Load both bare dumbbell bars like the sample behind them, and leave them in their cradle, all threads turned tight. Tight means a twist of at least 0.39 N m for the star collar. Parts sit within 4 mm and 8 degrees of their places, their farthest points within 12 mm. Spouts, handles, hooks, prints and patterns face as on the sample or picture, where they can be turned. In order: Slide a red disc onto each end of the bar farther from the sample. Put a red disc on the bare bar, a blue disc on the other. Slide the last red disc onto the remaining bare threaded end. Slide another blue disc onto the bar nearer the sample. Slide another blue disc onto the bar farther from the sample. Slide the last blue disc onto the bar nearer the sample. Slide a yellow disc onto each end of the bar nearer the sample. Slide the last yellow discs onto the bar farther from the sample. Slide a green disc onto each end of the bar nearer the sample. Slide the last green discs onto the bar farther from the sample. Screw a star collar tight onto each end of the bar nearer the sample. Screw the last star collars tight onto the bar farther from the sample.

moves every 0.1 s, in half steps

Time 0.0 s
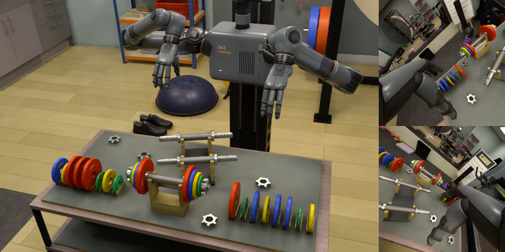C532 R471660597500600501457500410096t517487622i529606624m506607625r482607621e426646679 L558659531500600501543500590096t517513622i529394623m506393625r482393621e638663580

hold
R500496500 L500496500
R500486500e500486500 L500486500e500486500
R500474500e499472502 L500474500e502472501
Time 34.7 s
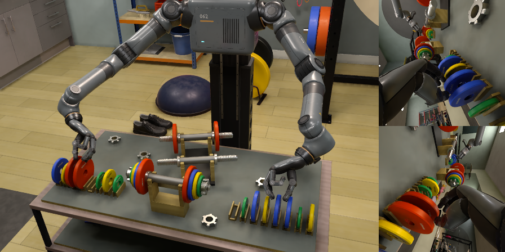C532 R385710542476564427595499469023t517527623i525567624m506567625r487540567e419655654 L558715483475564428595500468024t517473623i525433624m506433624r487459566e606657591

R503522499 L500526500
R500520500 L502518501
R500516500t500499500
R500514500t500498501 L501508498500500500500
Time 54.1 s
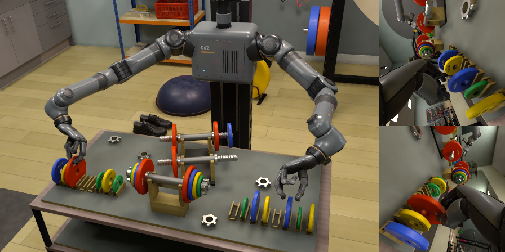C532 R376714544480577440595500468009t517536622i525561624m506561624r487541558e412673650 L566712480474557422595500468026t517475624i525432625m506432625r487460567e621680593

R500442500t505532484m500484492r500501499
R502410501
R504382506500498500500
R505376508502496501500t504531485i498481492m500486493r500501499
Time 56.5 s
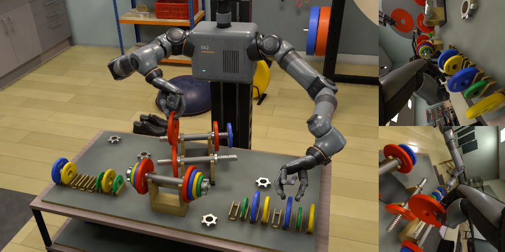C532 R476670540492585449599501487009t517536623i525561625m506561624r486543556e416662638 L566712480474557422595500468026t517475624i525432625m506432625r487460567e621680593

R609492500503494499500
R609490500503496499500
R609490500503496499500
R609490500503496499500
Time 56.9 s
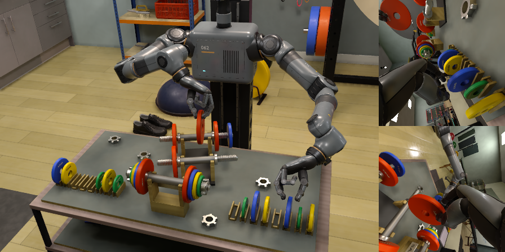C532 R500670539495587451600501491009t517536623i525561625m506561624r486543556e426661627 L566712480474557422595500468026t517475624i525432625m506432625r487460567e621680593

R606492502503494499500
R606492502503494499500
R607498500504496500500
R605506499504496500500
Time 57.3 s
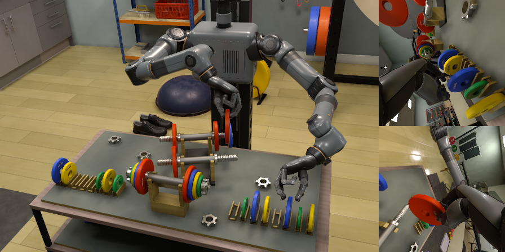C532 R524671538496588453600501494009t517536623i525561625m506560623r486543556e439659616 L566712480474557422595500468026t517475624i525432625m506432625r487460567e621680593

R592532500503494497500
R572560502503494497500
R540584502503494499500t502530486
R514594503503494499500
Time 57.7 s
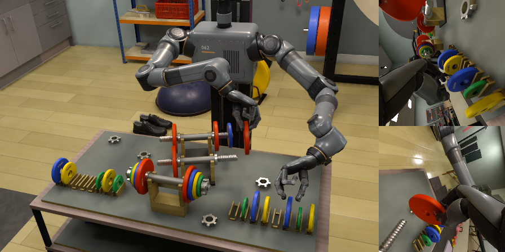C532 R538686538499590456600501499009t517536623i525561625m506560623r486543556e449664612 L567712480474557422595500468026t517475624i525432625m506432625r487460567e621680593

R499598502503496497500
R495590502503496497500e495540513
R492564503503496499500e494524511
R488534504
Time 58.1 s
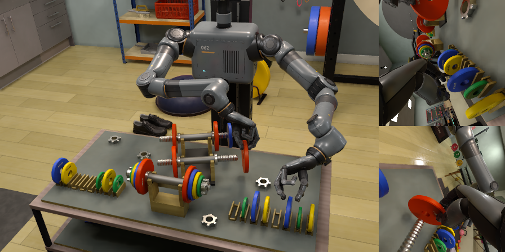C532 R537705538501591458600500502009t516536623i525561625m506561623r486543556e448673615 L566712480474557422595500468026t517475624i525432625m506432625r487460567e621680593

R488508504
R492496505
R496490505
hold
hold
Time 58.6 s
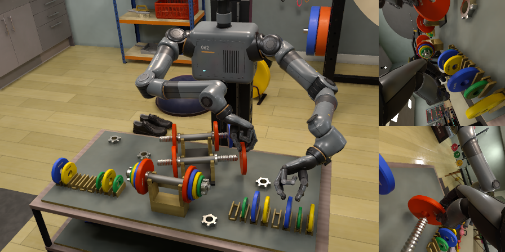C532 R535706538501590457600500502009t516536623i525561625m506561623r486543556e447674616 L566712480474557422595500468026t517475624i525432625m506432625r487460567e621680593

hold
hold
R500488506
hold
hold
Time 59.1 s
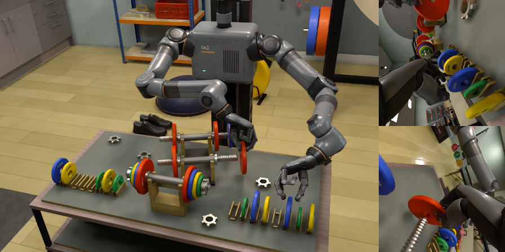C532 R535706538501590457600500502009t516536623i525561625m506561624r486543556e447674616 L566712480474557422595500468026t517475624i525432625m506432625r487460567e621680593

hold
R491490501500498500500
R484488498
R479488499500498500500
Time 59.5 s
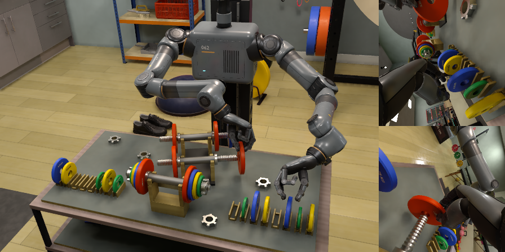C532 R533705537501590457600500503009t516536623i525561625m506561624r486543556e446673616 L566712480474557422595500468026t517475624i525432625m506432625r487460567e621680593

R476490502
R471490502
R464490504
R458492503
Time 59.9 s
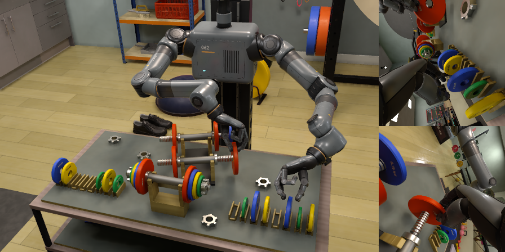C532 R526705537502590457600500503009t516536623i525561625m506561623r486543556e443674618 L566712480474557422595500468026t517475624i525432625m506432625r487460567e621680593

R452492503
R450492502
R452492503
R463492503
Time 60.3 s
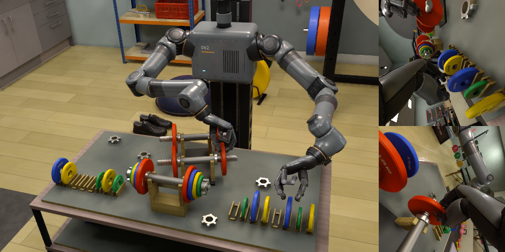C532 R516705537501590457600500503009t516536623i525561625m506561623r486543556e437674622 L566712480474557422595500468026t517475624i525432625m506432625r487460567e621680593

R473492503
R488492504
hold
hold
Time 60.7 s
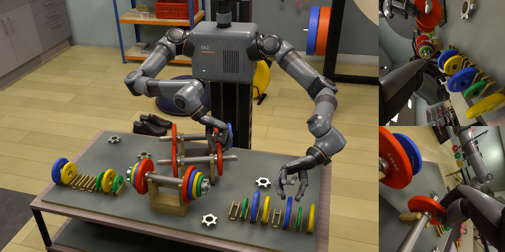C532 R513705537502591457600500503009t516536623i525561625m506561623r486543556e435674623 L566712480474557422595500468026t517475624i525432625m506432625r487460567e621680593

hold
Rt505530486m500487494
R501500503t502516494i499490496m500493497
Rt499500500i500499500m500499500
R499500502t500499500i500501500m500501500
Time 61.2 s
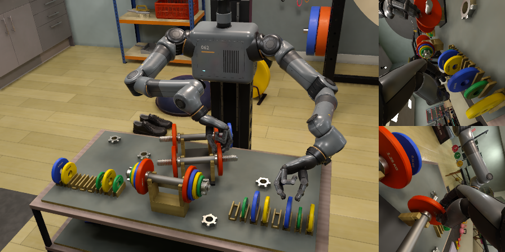C532 R513705537502590457600500503010t516535623i525561625m506561624r486543556e435674623 L566712480474557422595500468026t517475624i525432625m506432625r487460567e621680593

R499502502t500499500i500502500m500502500
Rt500499500i500502500m500502500
Rt500498500i500503500m500503500
Rt500491500i501507500m500507500r500499504
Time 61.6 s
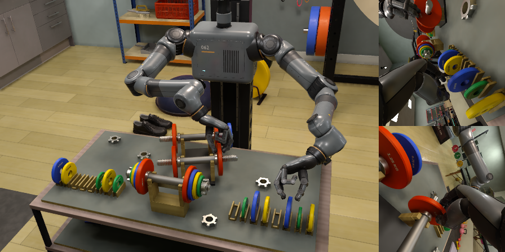C532 R513706537502590457600500503017t516532623i525565625m506565624r486543556e435674623 L566712480474557422595500468026t517475624i525432625m506432625r487460567e621680593

Ri500505500r500499505
Rm500503501r500499505
R498502499r500499505
Rr500499505
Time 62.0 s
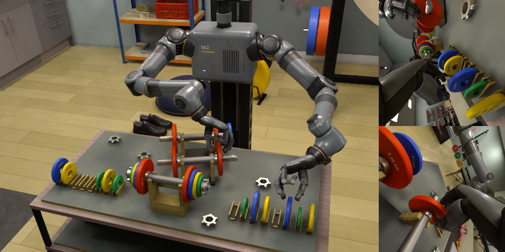C532 R513706537501591458600500503029t516524623i526569625m506569625r487541563e435674623 L566712480474557422595500468026t517475624i525432625m506432625r487460567e621680593

R500502500r500499504
hold
hold
R500498500 L498500499510500497500
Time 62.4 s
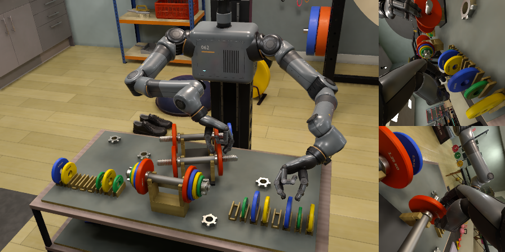C532 R513706537501591458600500503029t516524623i526569625m506569625r487540566e435674623 L566712480474558423595500468026t517475624i525432625m506432625r487460567e621680593

L499502497519500494500
L498502495527500491500
L498504495530500490500
L497510497522500491500
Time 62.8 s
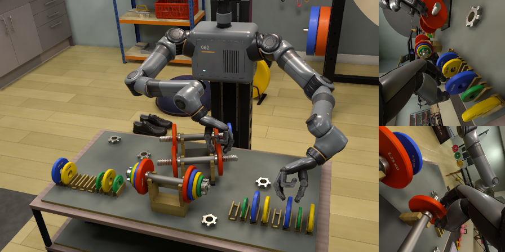C532 R513706537501591458600500503029t516524623i526569625m506569625r487540566e435674623 L566714479478573436595500468026t517475624i525432625m506432625r487460567e615675587

L498516499515500495500
L500518500
L502518501
L502512501
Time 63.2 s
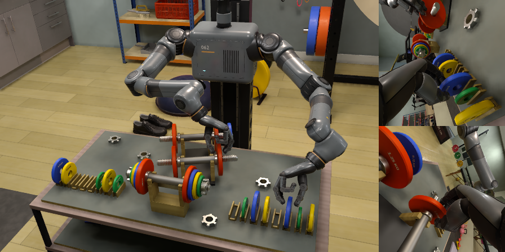C532 R513706537501591458600500503029t516524623i526569625m506569625r487540566e435674623 L566718480479577439595500468026t517475624i525432625m506432625r487460567e612674585

hold
hold
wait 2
L500500500t500493500i499506500m500506500
L500502500
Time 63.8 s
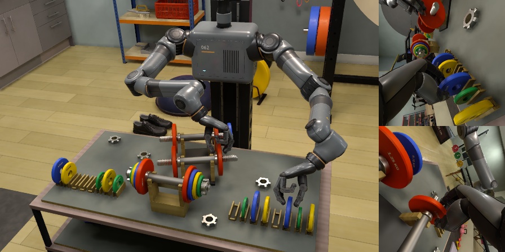C532 R513706537501591458600500503029t516524623i526569625m506569625r487540566e435674623 L566718479479576439595500468020t517471624i525435625m506435625r487460567e612675585

Lt500494500i499506500m500506500
Lt500494500i499506500m500506500
Lt500495500i499506500m500506500
L500500500i499507500m500501500
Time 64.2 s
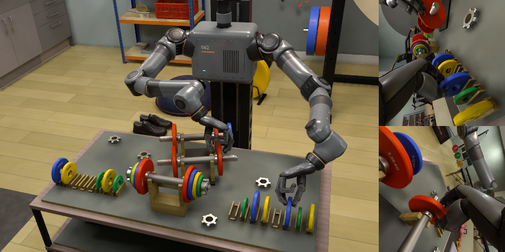C532 R513706537501591458600500503029t516524623i526569625m506569625r487540566e435674623 L566718480479576439595500468010t517467625i525440626m506441626r487460567e612675585

Lt501491497i500505498m500504498
Lt503475490i499512495m500511494r500500497
Lt505463481i499518491m500518490
Lt506461479i498521490m500519489r500500497
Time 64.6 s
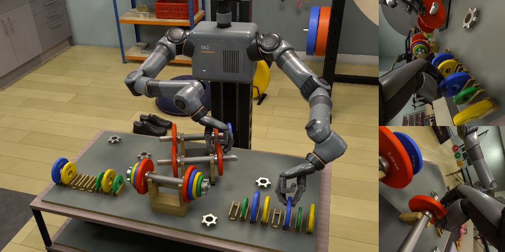C532 R513706537501591458600500503029t516524623i526569625m506569625r487540566e435674623 L566718479479576439595500468006t516464623i525441625m506441625r487459564e611675585

Lt506463479r500500497
Lt506463480r500500497
R500498500t501502501i500498500m500498500 L499496502r500500497
R500486500t501502500m500498499 L499486502r500500497
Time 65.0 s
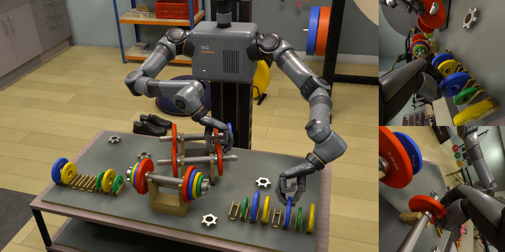C532 R513706537501591458600500503027t517525624i525568625m506568625r487540566e435674623 L566718479479577439595500468006t516464623i525441625m506441624r487459560e612675585

R499468502t501510498i500494499m500494498r500500498 L500470500
R497452503t500503500i500498500m500498500r500500501 L500440500500498500500r500499497
R487444506t500499501i500501500m500501501r500500501 L499414502
R453460510496502500500m500502501e468480518 L500392504500498500500e517458496
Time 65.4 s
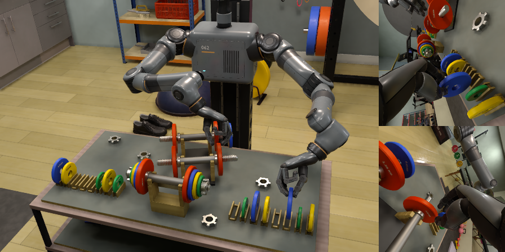C532 R511696537501590457600500503022t517528624i525566625m506566625r487540567e434670622 L566706479480577440595500468006t517464623i525441625m506441624r487459557e613671584

R420484513491506501500t500498500 L498386506503496499500r500499499e515450495
R399500513487508501500 L497384503503494499500
R393504513487506501500 L492388505504494500500
R393504513489506502500 L478394513504494500500
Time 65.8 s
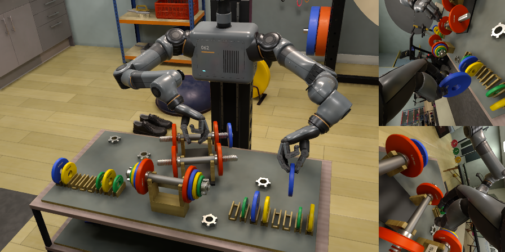C532 R489695539498586449600501498024t517527623i525567625m506567625r487540567e422670634 L565682480483579441596500473006t517464623i525441625m506441624r486458556e615661583

R394504514489506502500 L459404523504494500500
R394504514489508502500 L435430535504494500500
R394504514489508502500 L417456544504494500500e502492501
R394504514489506502500 L405480548504494500500e501500503
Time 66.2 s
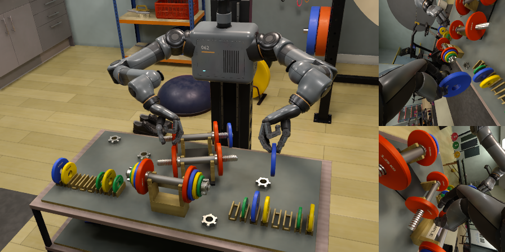C532 R465696542494581442600502492024t517527623i525567625m506567625r487540567e413671648 L550670487486581443597501477006t517464623i525441625m506441624r486458556e614657582

R393504513489506502500 L404488549502494501500e496506499
R393504513489508502500 L404496551502496501500e489504494
R395506512487508501500 L404496549504496500500
R395508512487508501500 L404494549504494500500
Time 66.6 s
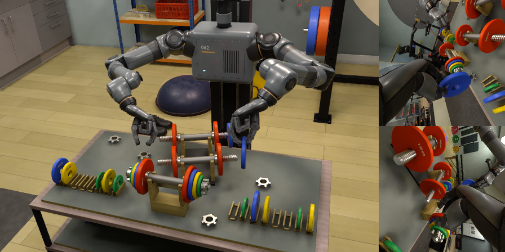C532 R442697544490575435599502487024t517527623i525567625m506567625r487540567e408670661 L529670498489583445598501481006t517464623i525441625m506441624r486458556e612658581

R394510514489506502500e488492544 L404494551504496501500
R393512513489506502500 L404494551504496501500
R395514512489508502500 L404494549502494501500
R397518512489508502500 L404492549502494501500
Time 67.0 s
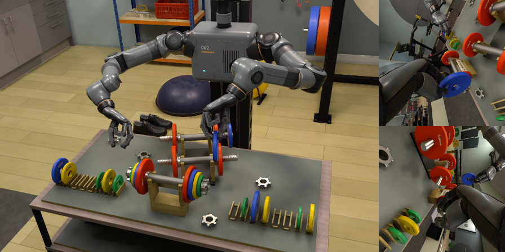C532 R418700546485569429598502481024t517527623i525567625m506567625r487540567e406670670 L507670508491584447599501485006t517464623i525441625m506441624r486458556e603658577

R395518512487508501500 L406494550504496500500
R395518512487508501500 L406494552504496500500
R395518512488508504500e502510507 L404494549502496501500e438490487
R395518512488506504500e503510499 L404494549502496501500e434488492
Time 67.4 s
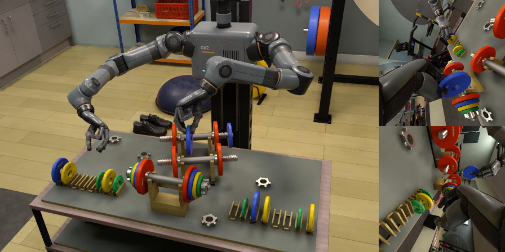C532 R394705549480562424597502476024t517527623i525567625m506567625r487540567e406673673 L486670519493586449599501489006t517464623i525441625m506441624r486458556e591658574

R395516512487506501500e506514489 L406494550504494500500e430490493
R398518511487508501500 L406494552504494500500e424488497
R396516510488508504500 L404496549502496501500e425488501
R398518509488508504500 L407506548504496501500
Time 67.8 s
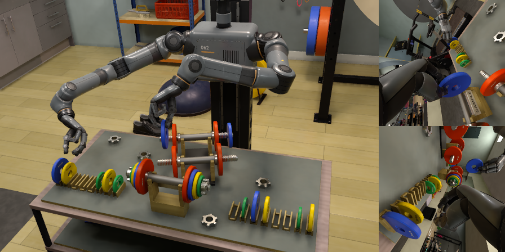C532 R371709551475554419596500471024t517527623i525567625m506567625r487540567e408676669 L465670529496587452600501493006t517464623i525441625m506441624r486458556e574655573

R411518505489508502500 L412520546504494500500
R439520498493506502500 L428546537504494500500
R466518494 L449572528504494500500
R487510495 L475592516504494501500
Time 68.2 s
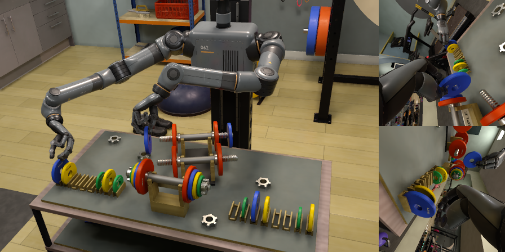C532 R359713550473550418595499468024t517527623i525567625m506567625r487540567e410676658 L450683537499589455600500498006t517464623i525441625m506441624r486458556e560658576

L493598506504494501500
R502498501 L504598501504496500500
L506588502504496500500
L512560502e514526503
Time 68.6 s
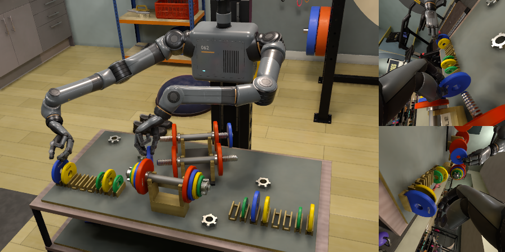C532 R359713550473550418595500468024t517527623i525567625m506567625r487540567e411675656 L451705537501591458600500501006t517464623i525441625m506441624r486458556e560669578

L516528502e520514499
L514506503e513506499
Le504502500
hold
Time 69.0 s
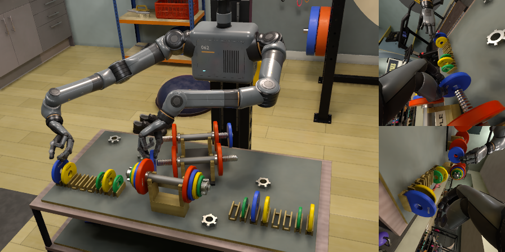C532 R359713550472550418595500468024t517527623i525567625m506567625r487540567e411675656 L453707537501591458600500501006t517464623i525441625m506441624r486458556e563671578

hold
hold
hold
R503496503
R503494503 L501492503
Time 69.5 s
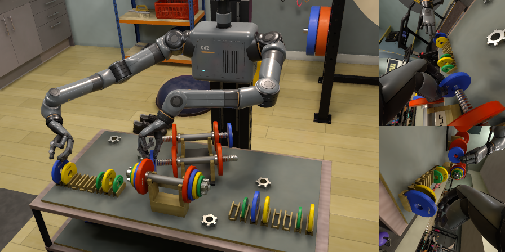C532 R359713550472550418595500468024t517527623i525567625m506567625r487540567e410675657 L453707537501591458600500501006t517464623i525441625m506441624r486458556e563671578

Li498522489m500518490
hold
hold
L509496504
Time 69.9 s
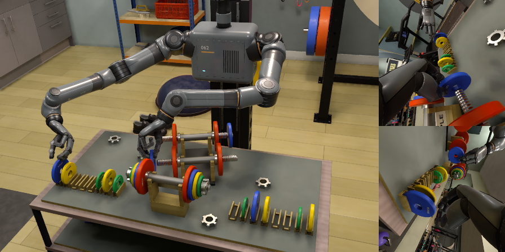C532 R359713550472550418595500468024t517527623i525567625m506567625r487540567e410675657 L453707537501591458600500501006t517464623i525441625m506441624r486458556e563671578

L516496504499500502500
L520496503
L520494503
L527494502
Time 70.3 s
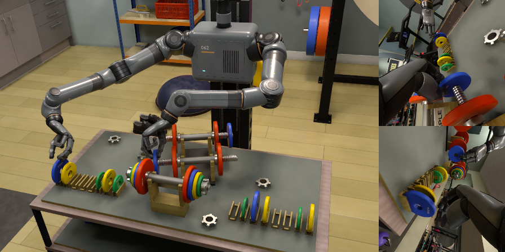C532 R359713550472550418595500468024t517527623i525567625m506567625r487540567e410675657 L456707537500591457600501501006t517464623i525441625m506441624r486458556e567672578

L533494502
L531496503
L522494504502502501500
L512494502
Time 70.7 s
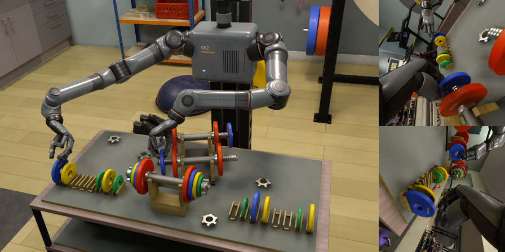C532 R359713550472550418595500468024t517527623i525567625m506567625r487540567e410675657 L463707537500591458600501501006t517464623i525441625m506441624r486458556e573673577

L501494503500500500500
L499496502
hold
hold
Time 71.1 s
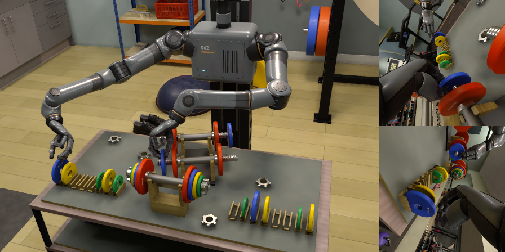C532 R359713550472550418595500468024t517527623i525567625m506567625r487540567e410675657 L463707537500591458600501501006t517464623i525441625m506441624r486458556e573673577

hold
L502498501t503480493i499512496m500510496
L502500501t501500500i500501500m500501500
Lt500501500i500499500m500499500
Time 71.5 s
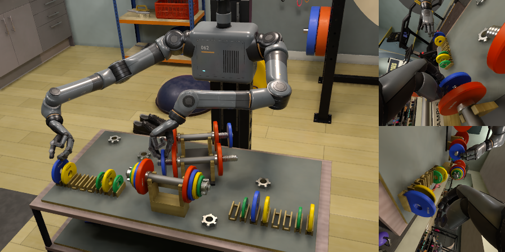C532 R359713550472550418595500468024t517527623i525567625m506567625r487540567e410675657 L463707537499591458600501501008t517465624i525440625m506441625r486458556e573673577

Lt500501500i500499500m500498500
Lt500501499i500498499m500498499
Lt500502499i500498499m500498499
Lt500507500i501494500m500494500r500501504
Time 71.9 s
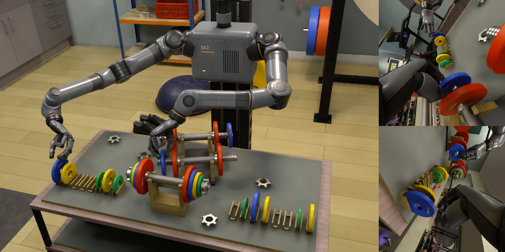C532 R359713551472550418595500468024t517527623i525567625m506567625r487540567e410675657 L463707537500591458600501501012t517467623i525438624m506438624r486458556e573673577

Lt500508500m500495500r500502506
L502500501t500509500i500498500m500498500r500502507
Lt500507501r500501506
Lt500506501
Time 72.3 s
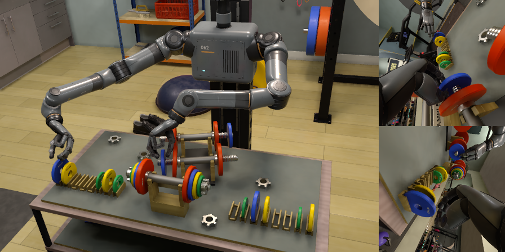C532 R359713551472550418595500468024t517527623i525567625m506567625r487540567e410675657 L462707537500591458600501501022t517473623i525434625m506434624r487460564e573673577

Lr500500502
Lr500500501
Lt500502500
hold
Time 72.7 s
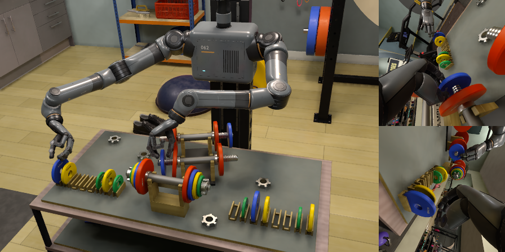C532 R359713551472550418595500468024t517527623i525567625m506567625r487540567e410675657 L462707537500591458600501501024t517474623i525434625m506434624r487460566e573673577

hold
Lt500502501
hold
Lt500501501
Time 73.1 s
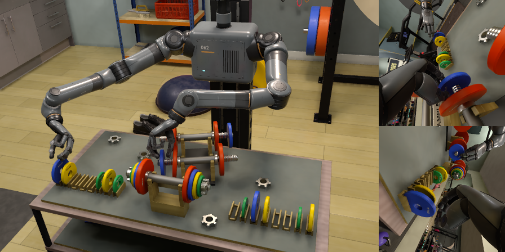C532 R359713551472550418595500468024t517527623i525567625m506567625r487540567e410675657 L462707537500591458600501501023t517473624i525434625m506434624r487460566e573673577

hold
hold
hold
Lt500502500
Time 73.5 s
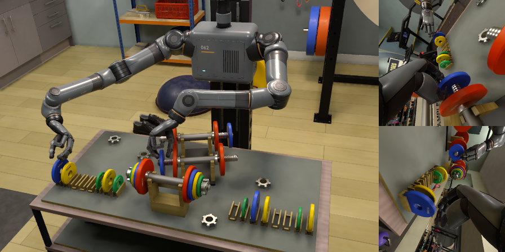C532 R359713550472550418595500468024t517527623i525567625m506567625r487540567e410675657 L462707537500591458600501501022t517472624i525434625m506434624r487460566e573673577

hold
R501504503
R502512505
R500518504
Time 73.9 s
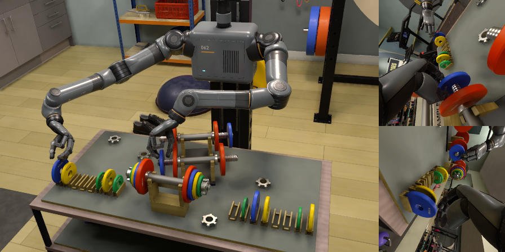C532 R359714551472550418595500468024t517527623i525567625m506567625r487540567e410676658 L463707537500591458600501501021t517472624i525434625m506434624r487460566e573673577

R501522503
R502520501
R499518502
R500508500 Lt499503500
